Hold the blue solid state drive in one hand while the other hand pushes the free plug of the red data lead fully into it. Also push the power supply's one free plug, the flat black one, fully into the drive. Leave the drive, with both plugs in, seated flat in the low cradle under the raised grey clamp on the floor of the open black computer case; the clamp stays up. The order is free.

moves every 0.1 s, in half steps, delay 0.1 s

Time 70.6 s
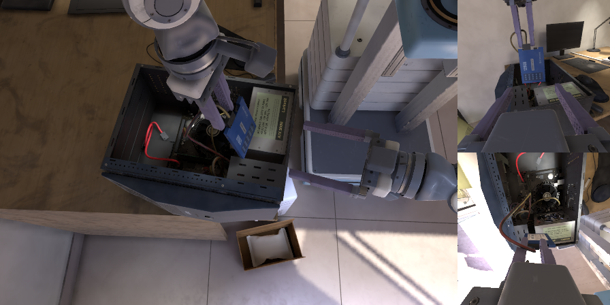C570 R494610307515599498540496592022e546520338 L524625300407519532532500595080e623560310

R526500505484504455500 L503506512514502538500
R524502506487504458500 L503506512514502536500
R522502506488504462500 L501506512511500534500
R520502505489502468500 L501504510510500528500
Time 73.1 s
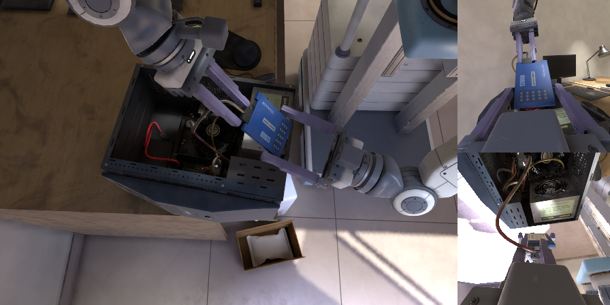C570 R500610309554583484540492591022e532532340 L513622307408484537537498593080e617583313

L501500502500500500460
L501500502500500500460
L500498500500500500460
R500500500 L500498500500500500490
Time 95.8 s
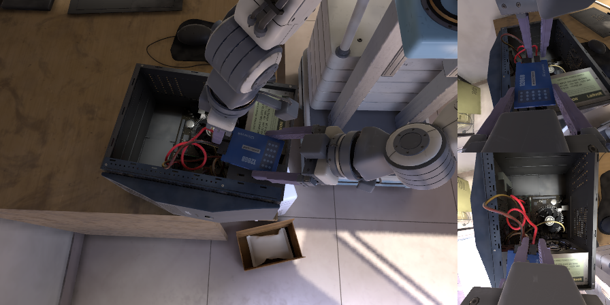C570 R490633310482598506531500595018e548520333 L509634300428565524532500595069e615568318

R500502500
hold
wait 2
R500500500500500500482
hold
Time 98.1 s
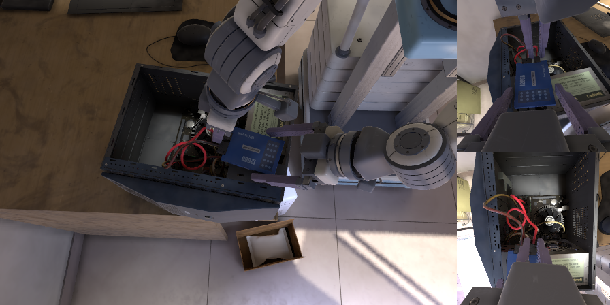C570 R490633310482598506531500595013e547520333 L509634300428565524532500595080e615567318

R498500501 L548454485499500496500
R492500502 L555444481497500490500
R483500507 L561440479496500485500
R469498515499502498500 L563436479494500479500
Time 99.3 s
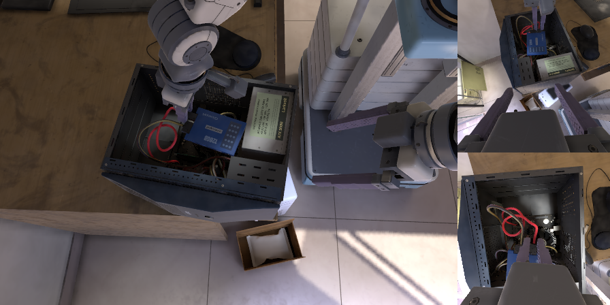C570 R471636323482598507535500594013e537527339 L531611293444581519531500595080e627540319

R431548575506510513500
R434554570507510517500
R439556564507512519500
R446550554509514518500
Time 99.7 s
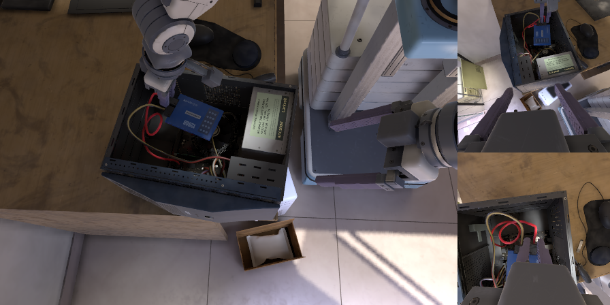C570 R460643335476597511540499592013e530534343 L532611293444581518531500595080e627540319

R457542541509514518500
R469530529508512514500
R479520520506510513500
R487512512
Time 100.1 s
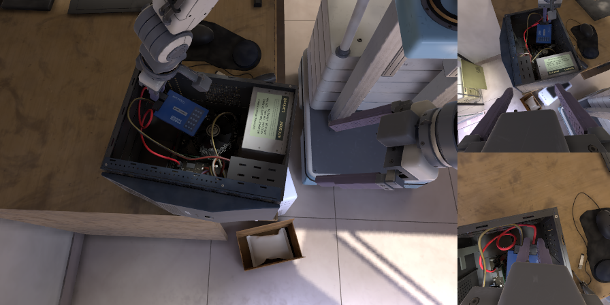C570 R452650342468593517546499589013e525541344 L532611293444581518531500595080e627540319

hold
R497502503501502502500
hold
hold
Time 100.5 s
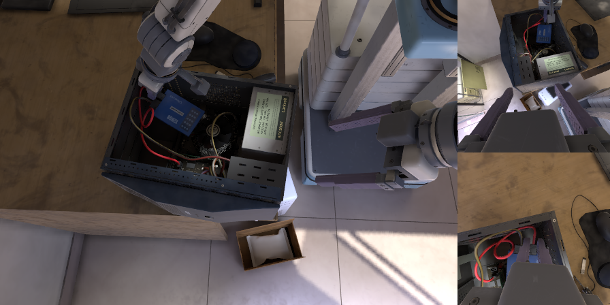C570 R451652344466592519549500587013e524542344 L532611293444581518531500595080e627540319

hold
R499498502505500503500
R497496505512498507500
R496494507522498513500
R494492508527500517500
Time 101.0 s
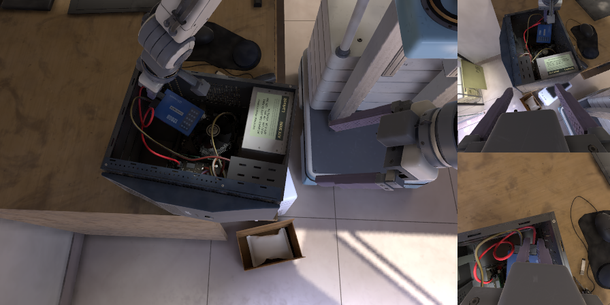C570 R451652344464591521548498587013e524542343 L532611293444581518531500595080e627540319

R491492506527506522500
R489494505521514525500
R488496503511524526500
R490496501503532526500
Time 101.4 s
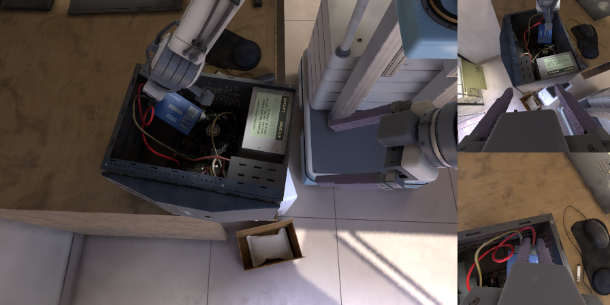C570 R450651345457583534551491586013e525543339 L532611293444581518531500595080e627540319

R490498501499536525500
R492500500497540521500
R496504501498542515500
R499506502501544510500
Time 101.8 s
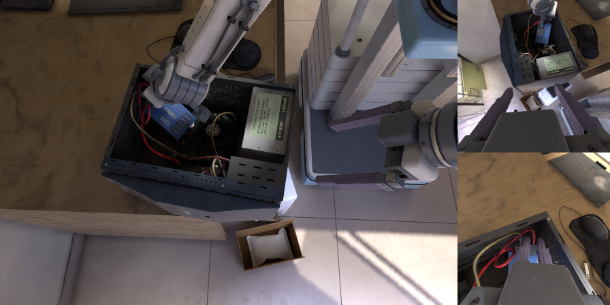C570 R449651346453577543566497575013e524547335 L532611293444581518531500595080e627540319

R503510503503544503500
R507514504504544499500
R511518503503542497500
R513520503503538495500
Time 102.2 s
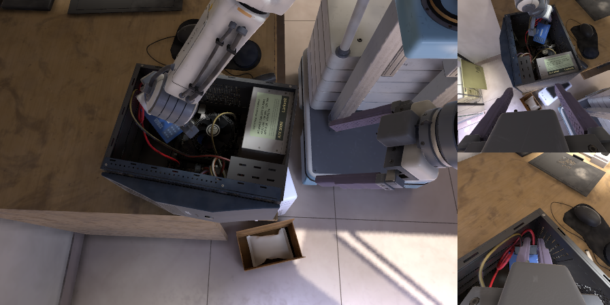C570 R449652346460575553580500560013e522554331 L532611293444581518531500595080e627540319

R511518503503532495500
R511516501501526496500
hold
hold
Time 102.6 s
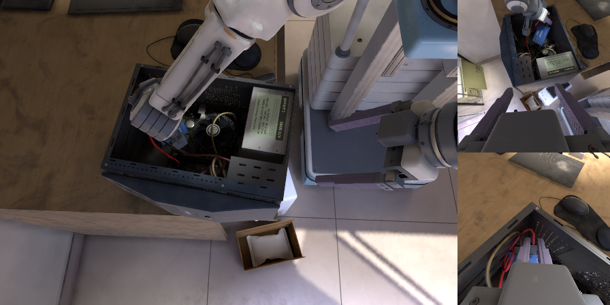C570 R451655346474575561591497542013e520562329 L532611293444581518531500595080e627540319

hold
hold
hold
R500500500495502497500
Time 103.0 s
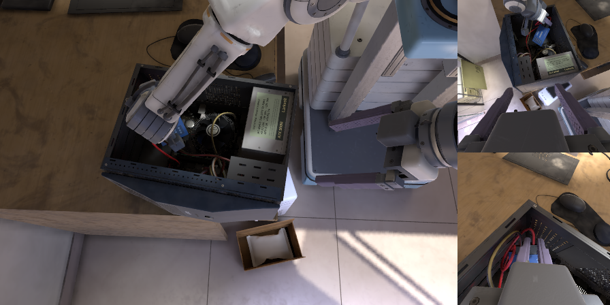C570 R451656346477575562592496539013e520564329 L532611293444581518531500595080e627540319

R500500500488502495500
R501500502479508493500
R504502501475512492500
R506504500474520495500
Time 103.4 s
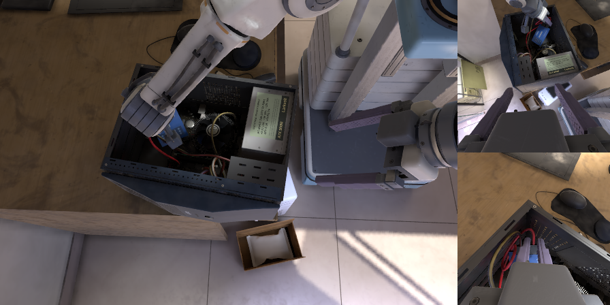C570 R451656346480579557593497537013e520563331 L532611293444581518531500595080e627540319

R508504498474522497500
R506504498479522497500
R506502498483518498500
R504502499489512499500
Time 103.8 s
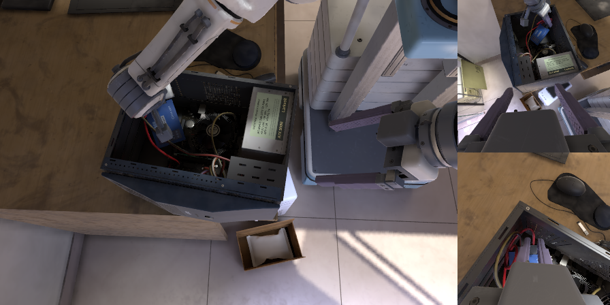C570 R452657346488587548596499527013e519561334 L532611293444581518531500595080e627540319

hold
hold
hold
hold
R502502501496506501500
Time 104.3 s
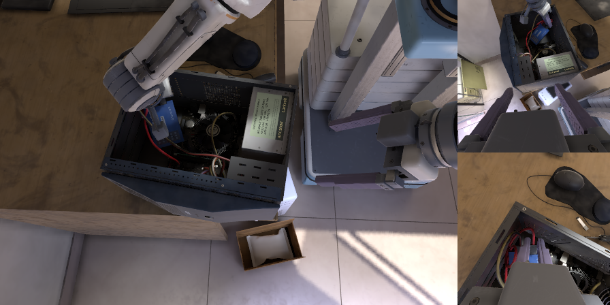C570 R453657346490588546597499523013e518561336 L532611293444581518531500595080e627540319

R503504503494512500500
R505506505490522501500
R507508504486528502500
R509512504484532502500
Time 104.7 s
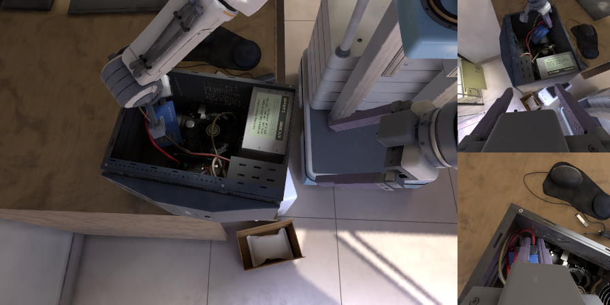C570 R453657346493590543599500516013e518562337 L532611293444581518531500595080e627540319

R509512504484532502500
R511514501483532505500
R510514499483532505500
R510514499483532505500
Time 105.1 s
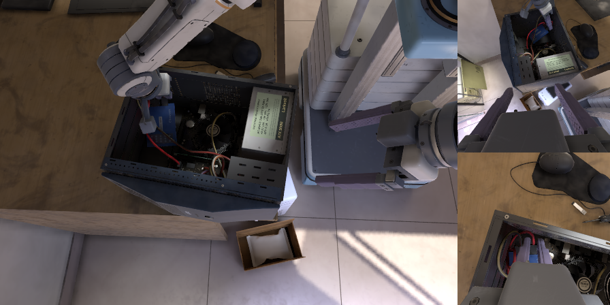C570 R454659346498593537600502501013e517562339 L532611293444581518531500595080e627540319

R510512497483530505500
R509512495485526504500
R507508496486520504500
R504506499492514502500
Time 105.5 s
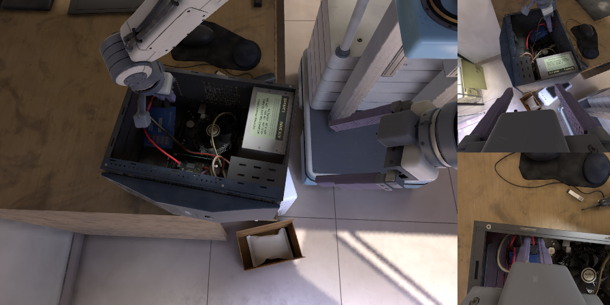C570 R456662346501596527598504483013e516561342 L532611293444581518531500595080e627540319

hold
hold
hold
hold
R500500500494500502500
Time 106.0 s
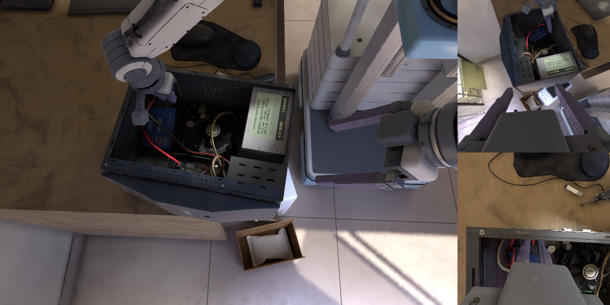C570 R456662346501597525598504478013e516561343 L532611293444581518531500595080e627540319

R500502500488500503500
R500504500483502505500
R500506500479502506500
R499508498477502506500
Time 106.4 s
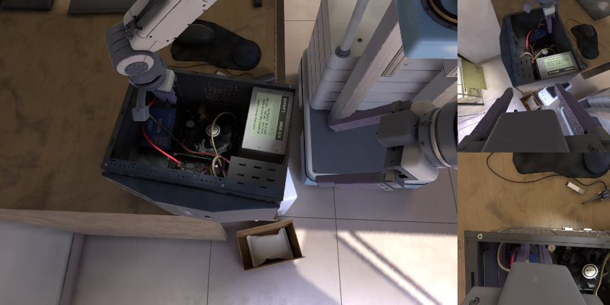C570 R456662345500598520598504478013e516559345 L532611293444581518531500595080e627540319

R498506499475502507500
R498506499479502506500
R498504501483502505500
R498502501488502503500
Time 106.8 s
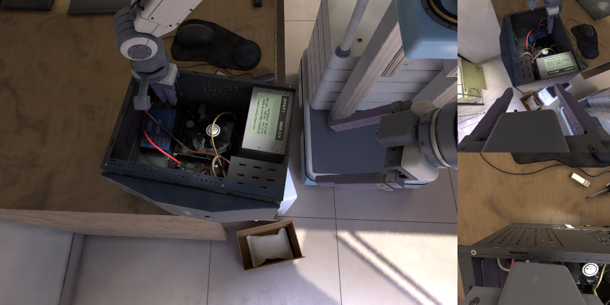C570 R456664345497600507597505477013e517556349 L532611293444581518531500595080e627540319

hold
hold
hold
R500500500
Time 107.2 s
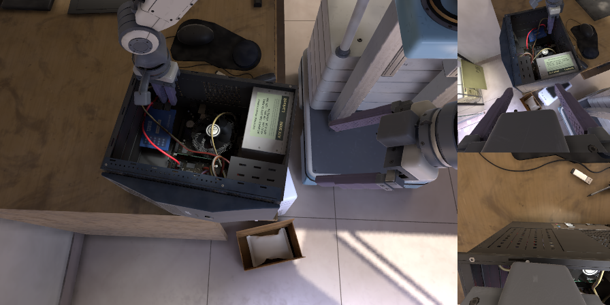C570 R456664345496600503597505476013e517556351 L532611293444581518531500595080e627540319

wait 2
R499498496499502498500
R497498490498506494500
R496500485
R497500482
R496502478
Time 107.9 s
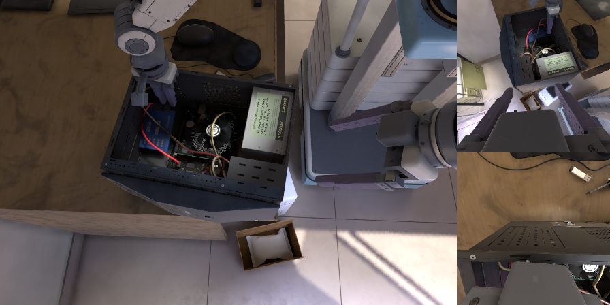C570 R456664344498600503597502474013e516557350 L532611293444581518531500595080e627540319

R496502476
R495502474
R495502474
R495504472501498502500
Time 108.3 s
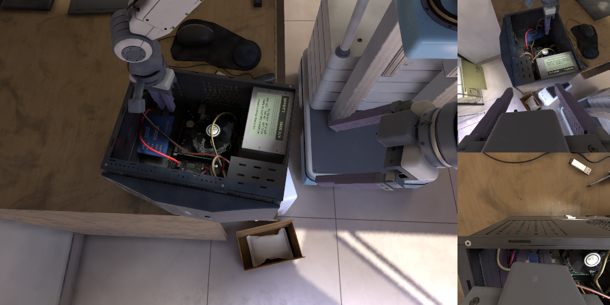C570 R455664340499600502596502473013e516559348 L532611293444581518531500595080e627540319

R495504472
R497506472499498504500
R497504472499498504500
R497504474
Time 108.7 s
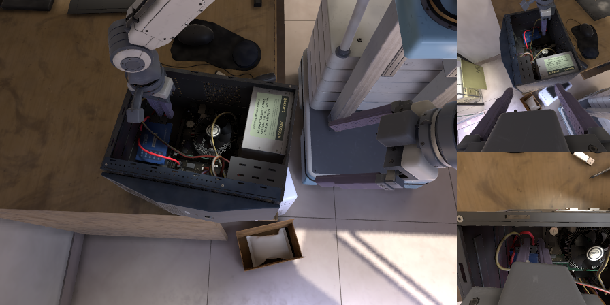C570 R455665336498600503597503474013e516560346 L532611293444581518531500595080e627540319

R495504474501498502500
R494504479501498502500
R495502483
hold
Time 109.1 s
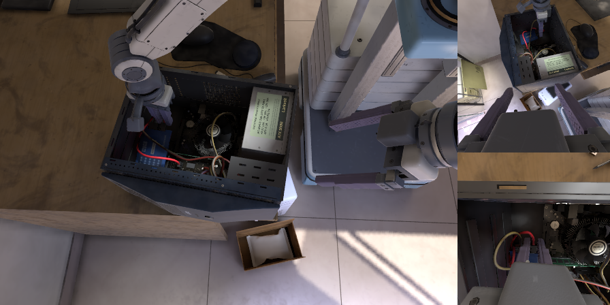C570 R454666333496600503597504475013e516561343 L532611293444581518531500595080e627540319

hold
hold
hold
R501500504
R502500508500502500500
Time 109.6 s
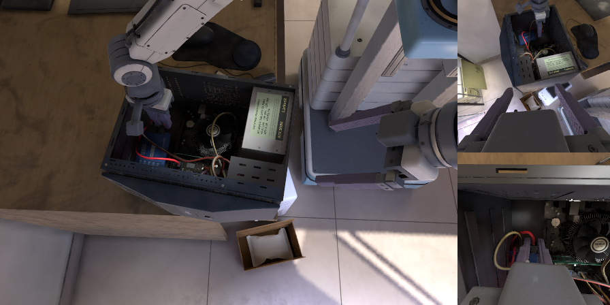C570 R454666331496600503597505476013e516562343 L532611293444581518531500595080e627540319

R504500514500504500500
R505498517500506500500
R506500521501508502500
R506500521
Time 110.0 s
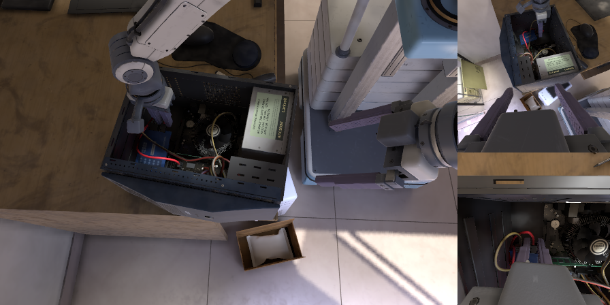C570 R454666332496600503597505475013e516561343 L532611293444581518531500595080e627540319

R506504521500506500500
R505508517
R504514514500504500500
R504518507
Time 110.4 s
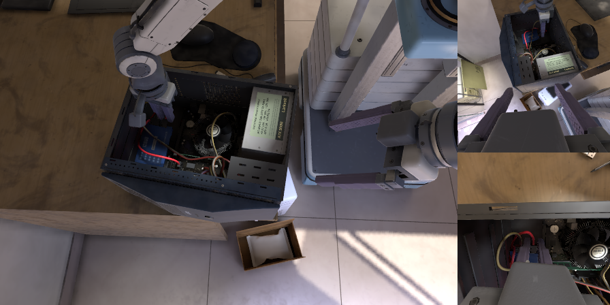C570 R455667336496600503596505471013e516560345 L532611293444581518531500595080e627540319

R503518503
R501516502
hold
hold
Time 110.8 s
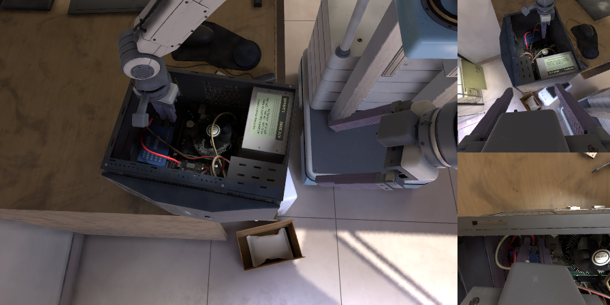C570 R456670337496600503595505470013e516561345 L532611293444581518531500595080e627540319

hold
hold
R500502500
R502504501
R502508501
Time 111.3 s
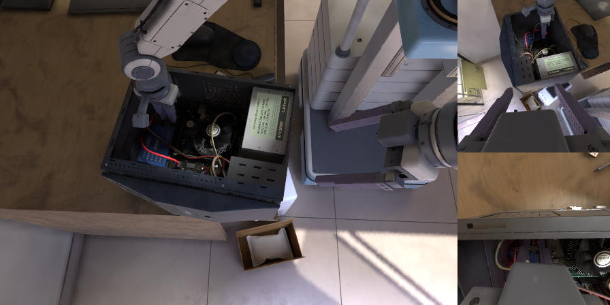C570 R455670337495600503595505470013e515562345 L532611293444581518531500595080e627540319

R502512501
R500514500
R500514500
R500514500
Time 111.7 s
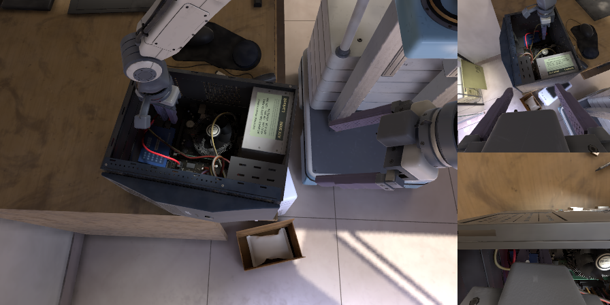C570 R456672337495600503595505470013e515563345 L532611293444581518531500595080e627540319

R500514500
R500514500
R500514500
R500514500
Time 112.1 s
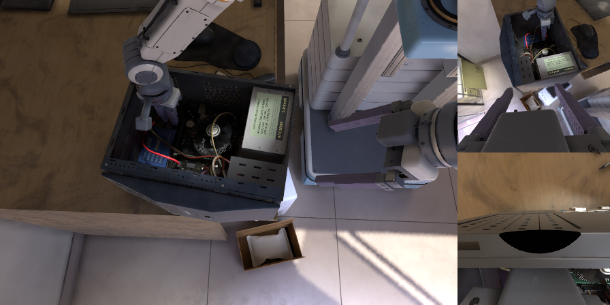C570 R456674337495600503595505470013e515564345 L532611293444581518531500595080e627540319

R502512499
R502512499
hold
R504508499
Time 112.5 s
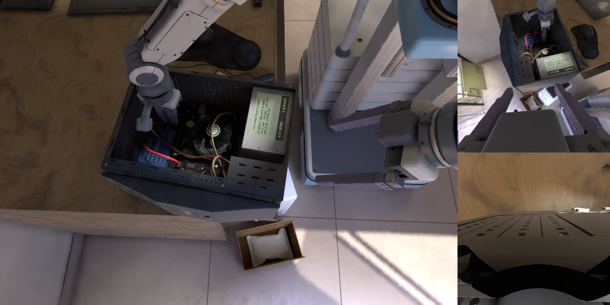C570 R455676337495600503595506470013e514566346 L532611293444581518531500595080e627540319

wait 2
R502500499
hold
R504498499
hold
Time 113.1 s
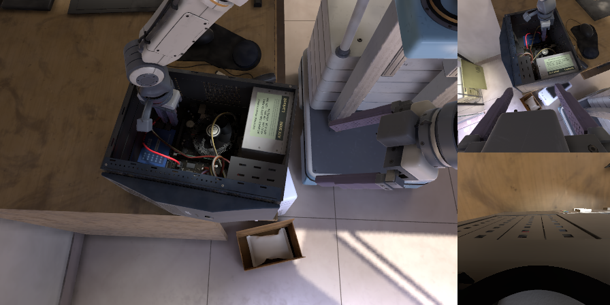C570 R455676337495600503595506470013e514566346 L532611293444581518531500595080e627540319

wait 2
R505500497
R503500497
R501500496
R500500494499498498500
R499500490
R498500486
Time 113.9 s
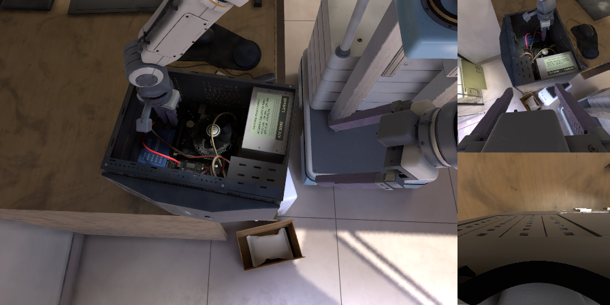C570 R455676337495600504595506471013e514567345 L532611293444581518531500595080e627540319

R500500485
R500500485498500499500
R500500484
R500500484
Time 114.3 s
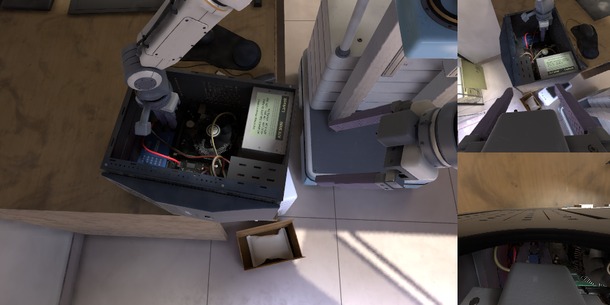C570 R454676336495600504596506471013e514568345 L532611293444581518531500595080e627540319

R500500484498498499500
R498500484
R500502484
R500502484
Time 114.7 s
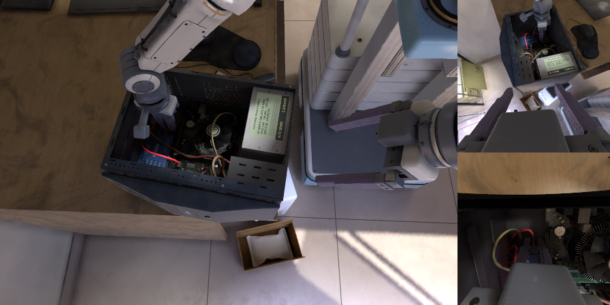C570 R454676334496600503596505472013e514569344 L532611293444581518531500595080e627540319

R500500485
R500500485
R501500487
R501500487
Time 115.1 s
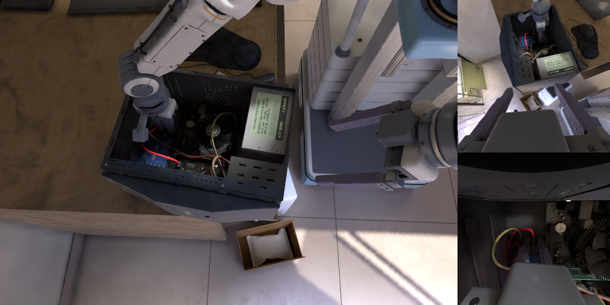C570 R453676332496600503596505472013e514570343 L532611293444581518531500595080e627540319

R501500487
hold
hold
hold
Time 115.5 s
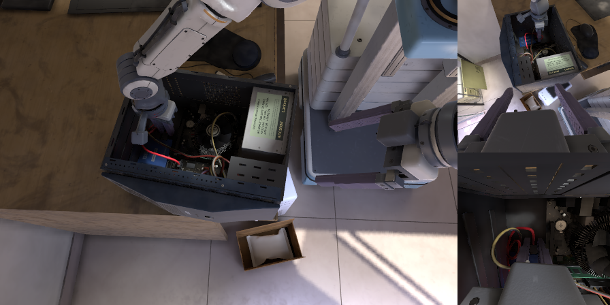C570 R453677331496600503596505472013e514570342 L532611293444581518531500595080e627540319

hold
R500500494499498498500
hold
R500500492
R500500494
R500500494
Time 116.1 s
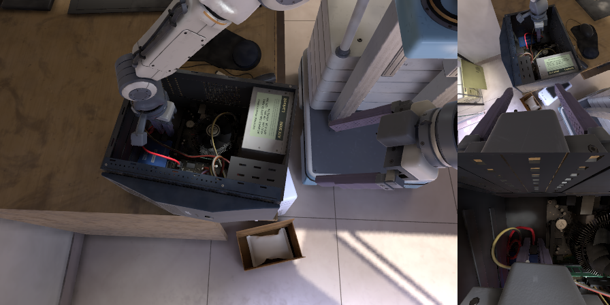C570 R453677330496600503596505473013e514571342 L532611293444581518531500595080e627540319

R498500494
hold
hold
hold
